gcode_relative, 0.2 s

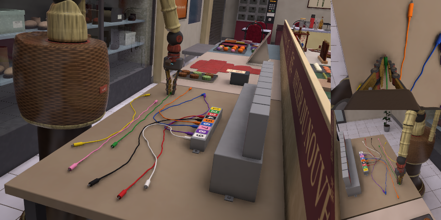R 380 405 21, 0 0 -100, 100 2 0, 10. Base. Camera 839 -1136 486, -28 90 -34, 94 32 7

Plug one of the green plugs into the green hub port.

G91 G1 X6.0 Y-8.7 Z15.3 A-0.1 B0.1 C-2.5 S0.3
